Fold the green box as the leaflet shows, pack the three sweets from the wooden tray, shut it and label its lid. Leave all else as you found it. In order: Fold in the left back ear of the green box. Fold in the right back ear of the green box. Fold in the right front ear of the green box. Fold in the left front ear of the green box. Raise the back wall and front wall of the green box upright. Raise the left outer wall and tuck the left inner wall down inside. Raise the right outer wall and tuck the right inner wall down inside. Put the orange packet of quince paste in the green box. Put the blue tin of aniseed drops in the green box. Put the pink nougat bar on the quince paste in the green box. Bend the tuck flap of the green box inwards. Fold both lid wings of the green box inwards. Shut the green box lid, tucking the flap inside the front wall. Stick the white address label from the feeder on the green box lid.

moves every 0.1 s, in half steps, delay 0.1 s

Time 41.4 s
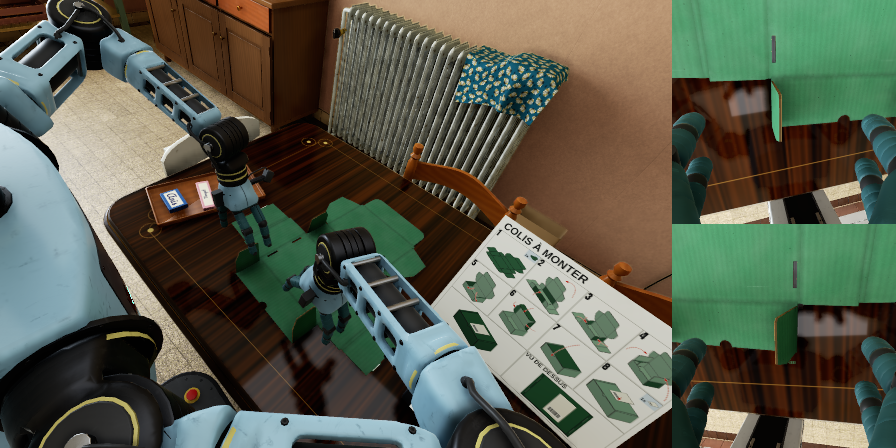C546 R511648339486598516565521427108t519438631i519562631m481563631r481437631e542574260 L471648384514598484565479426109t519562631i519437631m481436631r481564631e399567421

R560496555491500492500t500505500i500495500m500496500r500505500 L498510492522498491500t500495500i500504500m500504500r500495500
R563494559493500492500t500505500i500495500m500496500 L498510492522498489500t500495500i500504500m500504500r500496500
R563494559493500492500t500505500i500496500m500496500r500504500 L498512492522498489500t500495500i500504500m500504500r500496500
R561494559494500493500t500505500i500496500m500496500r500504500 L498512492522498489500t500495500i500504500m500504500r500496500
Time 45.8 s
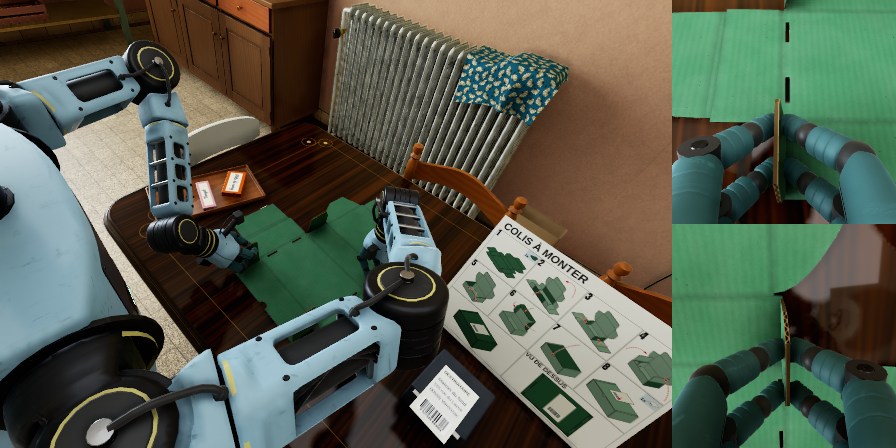C546 R548664373501600500566500425000t519495631i519508631m481508631r481495631e533584301 L472667381548577542566500425000t519503630i519490631m481492631r481505631e424579415

R474492474533500463500
R472494475535500463500
R470498476537500462500
R470502477536498460500
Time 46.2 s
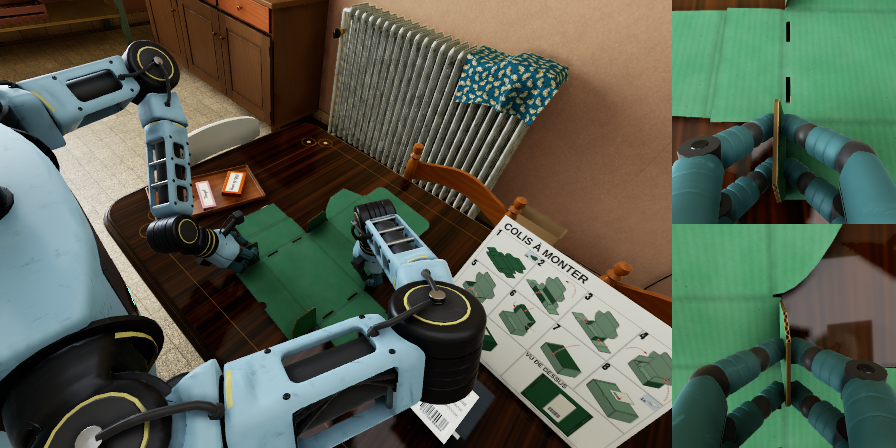C546 R546663371518597515566499425000t519495631i519508631m481508631r481495630e538578291 L472667381548577542566500425000t519503630i519491631m481492631r481505630e424579415

R470506477536498460500
R470506477536498460500
R472508477536500460500
R473510479536500460500
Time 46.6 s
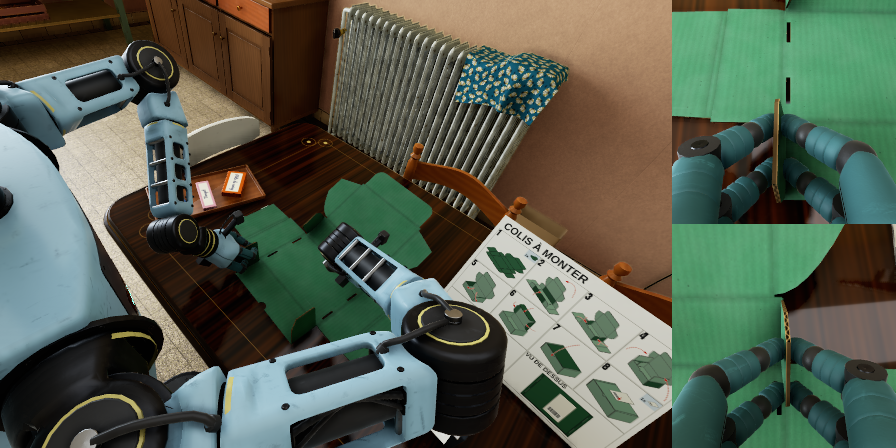C546 R542663367540585535566499425000t519496631i519508631m481507631r481495630e540578285 L472667381548577542566500425000t519503630i519491631m481492631r481505630e424579415

R473512481534500461500e499536502
R481510487527500471500e495526512
Re496510514
hold
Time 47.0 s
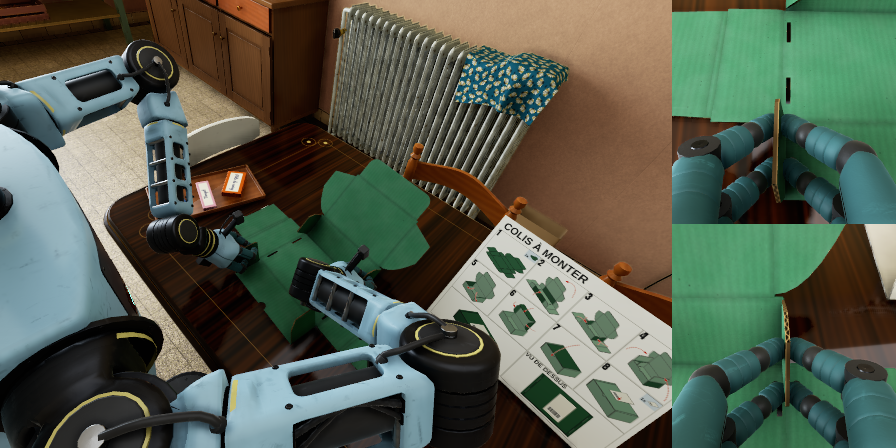C546 R538664364555568549566500425000t519495631i519508631m481507631r481495630e540583284 L472667381548577542566500425000t519503630i519491631m481492631r481505630e424579415

hold
hold
Lt500477485r500467475
Rt500523486m500482489r500517490
Rm500506499r500494499
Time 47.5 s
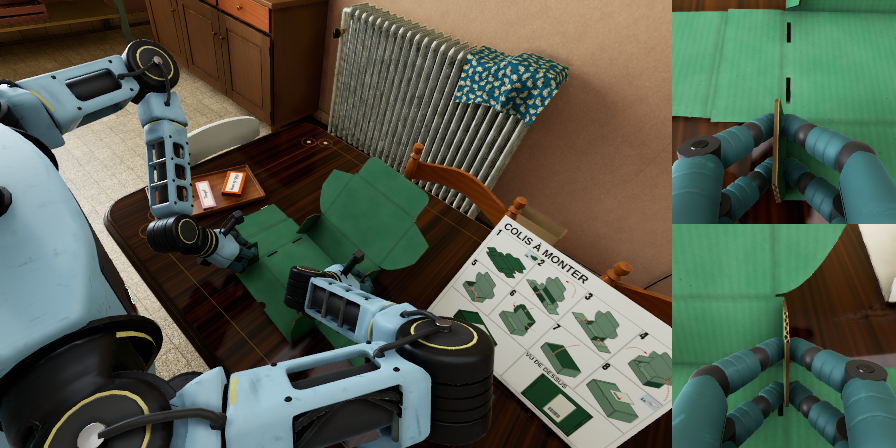C546 R538664364557565551566500425000t519495631i519508631m481507631r481495630e539583285 L472667381548577542566500425000t519503630i519491631m481492631r481505630e424579415

hold
R498500499m500506499r500494499
Rm500507499r500492500
Rm500509501r500489502
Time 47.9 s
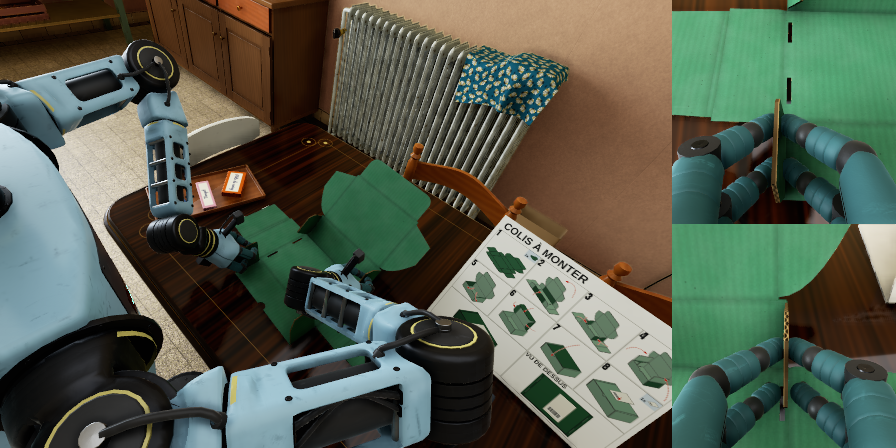C546 R538664364557564551566500425000t519495631i519508631m481513630r481489629e539583285 L472667381548577542566500425000t519503630i519491631m481492631r481505630e424579415

Rm500511501r500488502
hold
hold
hold
